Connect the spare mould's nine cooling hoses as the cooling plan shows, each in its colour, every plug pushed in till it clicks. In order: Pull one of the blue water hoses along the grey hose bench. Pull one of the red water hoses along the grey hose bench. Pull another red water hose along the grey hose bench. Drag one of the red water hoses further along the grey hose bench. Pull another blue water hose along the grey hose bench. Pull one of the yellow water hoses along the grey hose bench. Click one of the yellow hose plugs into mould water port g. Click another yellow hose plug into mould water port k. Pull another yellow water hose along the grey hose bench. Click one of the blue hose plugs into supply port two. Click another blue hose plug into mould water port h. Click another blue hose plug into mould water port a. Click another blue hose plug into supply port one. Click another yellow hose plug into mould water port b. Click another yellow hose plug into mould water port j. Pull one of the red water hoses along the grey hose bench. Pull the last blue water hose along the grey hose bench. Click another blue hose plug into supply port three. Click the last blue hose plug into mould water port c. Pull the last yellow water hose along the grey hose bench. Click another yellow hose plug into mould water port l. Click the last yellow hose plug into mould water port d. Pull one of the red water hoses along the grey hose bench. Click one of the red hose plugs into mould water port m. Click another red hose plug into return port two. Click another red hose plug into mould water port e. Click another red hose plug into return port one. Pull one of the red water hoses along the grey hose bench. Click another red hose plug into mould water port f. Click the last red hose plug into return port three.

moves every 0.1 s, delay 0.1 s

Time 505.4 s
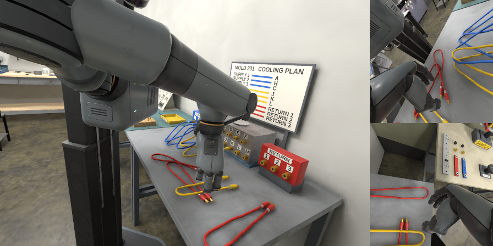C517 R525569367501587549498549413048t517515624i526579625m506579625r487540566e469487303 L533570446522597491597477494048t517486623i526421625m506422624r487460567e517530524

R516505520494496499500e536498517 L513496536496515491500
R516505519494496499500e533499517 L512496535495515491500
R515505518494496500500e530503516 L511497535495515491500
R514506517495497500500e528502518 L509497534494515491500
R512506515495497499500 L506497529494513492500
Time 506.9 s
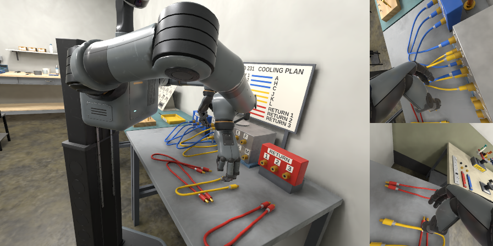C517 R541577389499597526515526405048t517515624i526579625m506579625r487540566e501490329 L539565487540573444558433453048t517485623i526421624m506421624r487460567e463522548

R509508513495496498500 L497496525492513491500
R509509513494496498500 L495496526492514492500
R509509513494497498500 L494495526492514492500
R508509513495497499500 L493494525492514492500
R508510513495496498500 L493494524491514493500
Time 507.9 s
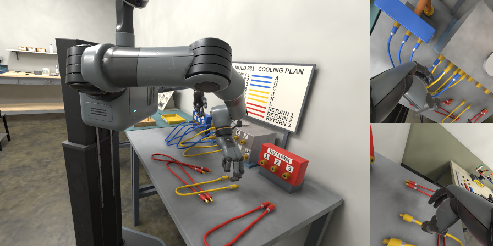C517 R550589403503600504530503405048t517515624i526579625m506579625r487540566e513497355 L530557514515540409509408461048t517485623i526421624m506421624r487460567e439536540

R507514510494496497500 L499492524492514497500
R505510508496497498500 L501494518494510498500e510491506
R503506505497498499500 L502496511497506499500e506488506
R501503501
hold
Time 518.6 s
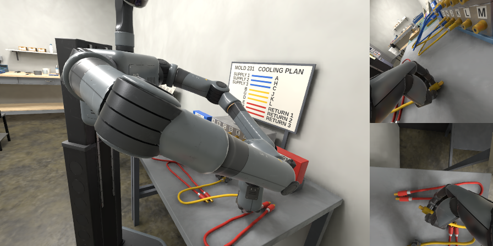C517 R560596379512557581492582443010t517533623i525561624m506559625r486543556e486514311 L550608419498600504560505420009t517464621i525437624m506439623r487459558e540524467

L499485500504500495500t504472488i499516494m500514494r500499499
L499474499506500492500
L498474499506500492500e503478495
L498481499504500494500i499517494m500515493r500499499e503480492
L499490500503500497500
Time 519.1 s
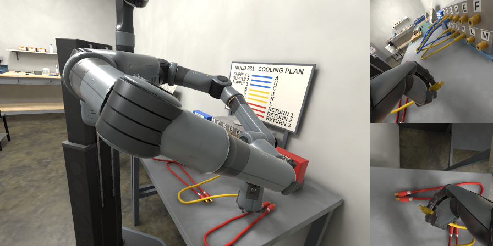C517 R560596379512557581492582443010t517533623i525561624m506559625r486543556e486514311 L550598419510599513561504421009t517464622i525437624m506439623r487458557e541515465

L500496500
Lt504471486i499517494m500515493
hold
hold
R499497500500500499500 L499497500501500498500
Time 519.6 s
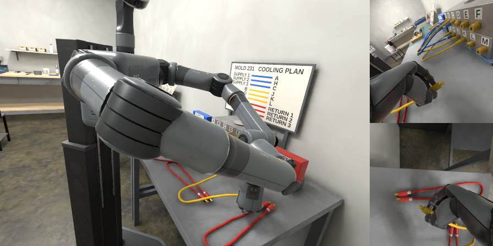C517 R560596379512557581492582443010t517533623i525561624m506559625r486543556e486515311 L550597419510598514561505421009t517464622i525438624m506440623r486457556e542514465

R499492500499500497500 L500491500502500496500e500488498
R497484499498500493500 L502483502503500494500e501480494
R493477497498500488500t504524490i499488495 L503476505504500492500e501474497
R487472495498500485500t504528488i499486495m500486493e487489491 L509473509504499491500e500469499
R482468495497500484500t505531486i499485494m500485492e469475484 L517474511502498491500e500470503
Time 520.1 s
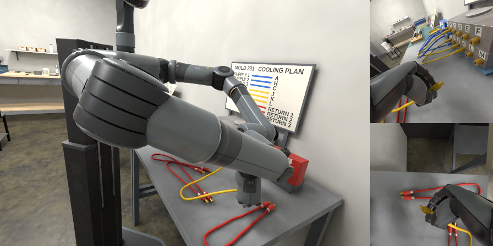C517 R557586378521557580506581441010t517534623i525561624m506559625r486543556e479507306 L552587422522595521562503421009t517464622i525438624m506440623r486457556e542503464

R475469500496501484500t505532485i499484494m500484492 L525479510500499491500e500480507
R472469509493502485500 L532483507499500492500
R472473522490502488500 L535486499499501492500
R475477533487502492500 L537487489499503492500
R483482539485503495500 L533486480500504493500
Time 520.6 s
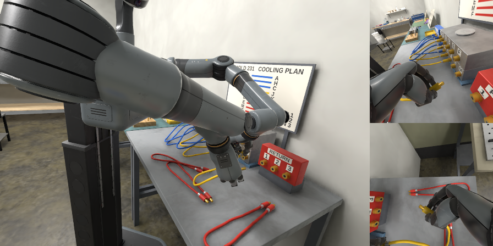C517 R543570385539559570524567430009t517534623i525561624m506560625r486543556e471494303 L570577423537591520561492421009t517464622i525438624m506439623r486457556e541496463

R492487542483504498500 L526485475501505493500
R501491543482503501500 L519483474502507494500
R508495541482503502500 L512481476502508495500
R514496535483502501500t504527488i499485495m500485493 L506478480502508497500
R517496529483501500500t504529487i499484494m500484492e540493553 L502475484502508498500
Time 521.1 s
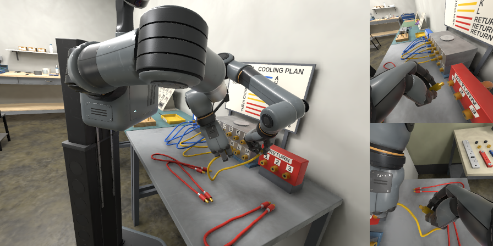C517 R544566405545577546521541411010t517534623i525561624m506560625r486543556e499492326 L581567410547586518549491413009t516464622i525438624m506439624r486457556e538493451

R514495521487501499500t504527488i499485494m500485492 L501477488501506498500
R507494513492500499500t504529487i499484494m500484492 L503484493500504498500
R502496506496500499500t504528488i499485494m500485492 L503491496
Rt504522492i499489496m500488495 L501496498
hold
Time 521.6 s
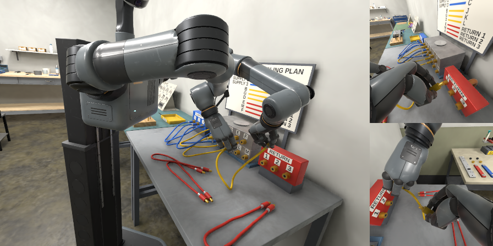C517 R548564411547581534521527406010t517534623i525561624m506560625r486543556e506489339 L582560407550585516543491410009t516464622i525438624m506439624r486457556e537489449

Rt504525489i499487495m500486493
Rt505530487i499485495m500484492
Rt505532485i499484494m500483491 B500500502
B500500512
B500500529
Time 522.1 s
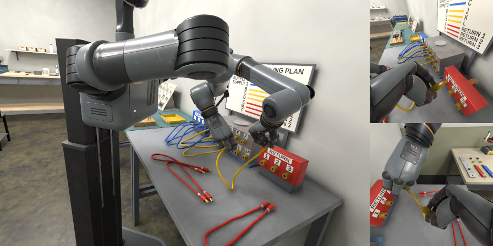C517 R548564412547581535522527406009t516534623i525560624m506560625r486543556e507489340 L582559408550585516544491411009t516464622i525438624m506439624r486457556e537489450

R500500502 L500500502 B500500547
L501500504 B500500559
R500500504 B500500564
L500499502 B500500563
Rt506531486 B500500557
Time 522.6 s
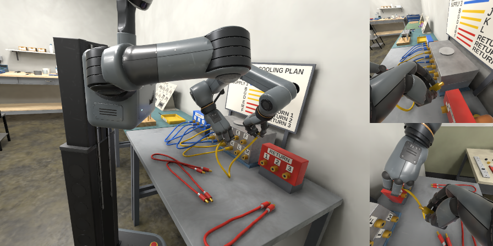C517 R548564437538581544542527413009t516534623i525560624m506560625r486543556e524490358 L583560441546585526562491422009t516464622i525438624m506439624r486457556e529489472

Rt505524491i499488496m500487494 B500500545
Rt505524490i499488495m500487493 B500500529
Rt504522491i499489496m500488494 L500500498 B500500511
R500500497t504524491i499488496m500487494 L500500497
R500500497i499488496
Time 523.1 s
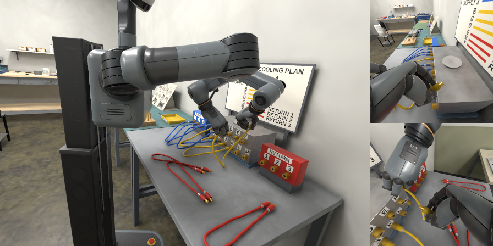C517 R546564448534581547550527418010t517533623i525560624m506559625r486543556e530489367 L581560455543585530569491428009t516464622i525438624m506439624r486457556e524489481

hold
hold
hold
hold
Rt505524490
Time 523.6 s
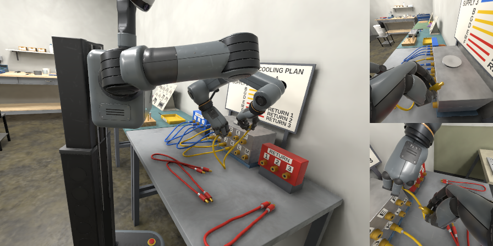C517 R547564448534581547550527418010t517533623i525560624m506559625r486543556e530490366 L581560454543585530569491428009t516464622i525438624m506439624r486457556e525489480

L500499499
hold
Rt504523491i499489496m500488494
Rt504526489i499487495m500487493
Rt504527489m500486493
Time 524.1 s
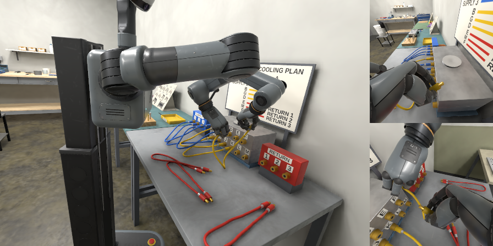C517 R547564448534581547550527418010t517533623i525560624m506559625r486543556e530490366 L581560454543585530569491428009t516464622i525438624m506439624r486457556e525489480

Rt505530486i499485494m500485492 L499500500
Rt505532485m500484491
L500500500
Ri499484494
hold
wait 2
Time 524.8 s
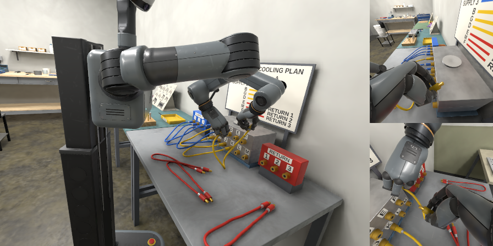C517 R547564448534581547550527418009t517534623i525560624m506559625r486543556e530490366 L581560454543585531569491428009t516464622i525438624m506439624r486457556e525489480

hold
R501506502498500502500
R503513506496500504500 L501499499
R502524513493500506500 L505500496499499500500
R501535520489500509500 L508500494498498501500
R505542521487500511500 L506499495
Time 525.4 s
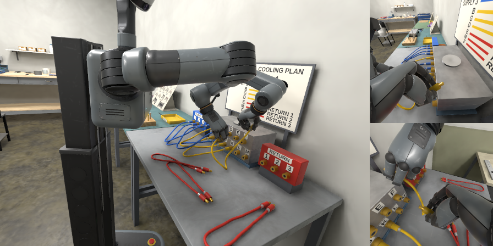C517 R547575452526589537547522415009t517534623i525560624m506559624r486543556e531496377 L583560453542586530570490429009t516464622i525438624m506439624r486457556e525490478

R511544518487500511500 L502498498
R517541510488499512500 L496499503499501501500
R521536504490499512500 L493499507
R518526502493500509500 L494499506500501501500
R511516502496500505500t505534485i499483494m500483492 L497499503
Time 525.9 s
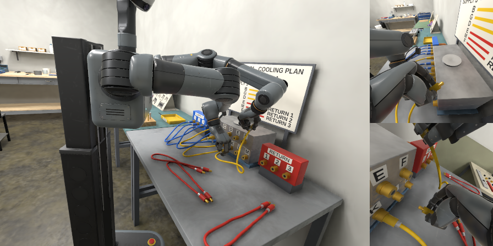C517 R555596458507599516545511411009t517534623i525560624m506559624r486543556e529510394 L581559454541587529569491429009t516464622i525438624m506439624r486457556e525489481

R505507500 L499499502
R502502499500500500500
hold
Rt505535484i499483493m500481491
Rt505532486i499484494m500483492
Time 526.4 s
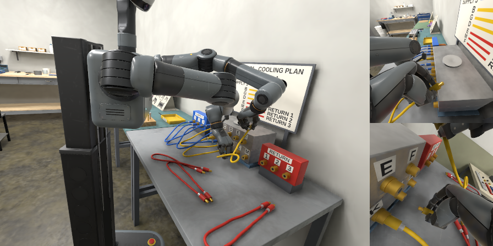C517 R556598458505599514545510411009t515534623i525560625m506559625r486543556e528512395 L581559454541587529570491429009t516464622i525438624m506439624r486457556e525489481

Rt506535484i499483493m500481491
hold
hold
hold
hold
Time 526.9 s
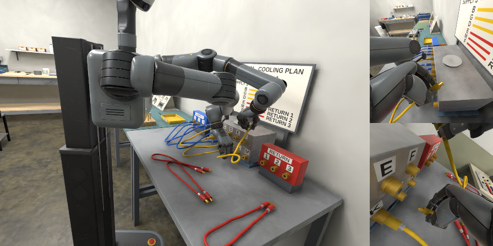C517 R556598458505599514545510411009t515534623i525559624m506559625r486543556e528512395 L581559454541587529570491429009t516464622i525438624m506439624r486457556e525489481

R506499503501501497500
R512498505502501495500
R515498506503502494500
R516499507503502494500t505529488i499486495m500484493
R513499506502501496500t505526490i499488496m500486494
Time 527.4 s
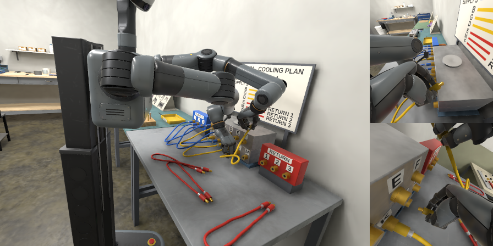C517 R563597461513597518544510411009t515533623i525559625m506559625r486543556e528512398 L581559454541587529570491429009t516464622i525438624m506439624r486457556e525489481

R508499503t505528489i499487495m500485493
R505500503t505531487i499485494m500483492
R504500503t505528489i499487495m500484493
R504500502t505527490m500485494
R504500502
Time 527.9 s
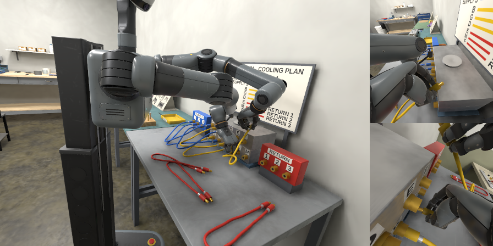C517 R566597463514597518543510411010t515533624i525559625m506559625r486543556e527513400 L581559455541587529570491429009t516464622i525438624m506439624r486457556e525489481

Rt505529489m500485493
R503500501t506532486i499485494m500483491
R503500501t506535484i499484493m500481490
Rt507536483i499483493m500480490
hold
